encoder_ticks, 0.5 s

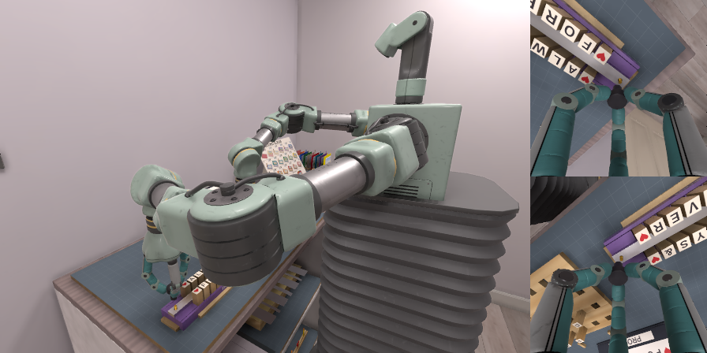R joints 99 -17 -113 76 -98 79 -138, 422 177 110, 0 0 -100, 92 40 0, 20, tips 0 -18 146, 15 9 147, -17 9 146. L joints 68 70 -73 98 -131 105 149, 448 454 104, 0 0 -100, -90 43 0, 20, tips 0 16 146, 17 -10 146, -16 -9 146. Torso joints 383. Base. Camera 42 754 492, 46 -84 -28, -88 -47 -2
3173,1858,758,2916,939,2951,482,20,0,-18,146,15,9,147,-17,9,146,2826,2848,1214,3168,553,3247,3738,20,0,16,146,17,-10,146,-16,-9,146,383,0,0,2048

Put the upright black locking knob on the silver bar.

3150,1849,743,2892,937,2936,383,5,0,-13,144,8,4,144,-11,6,143,2804,2850,1218,3173,555,3224,3759,5,0,10,143,9,-5,142,-7,-4,142,383,0,0,2048
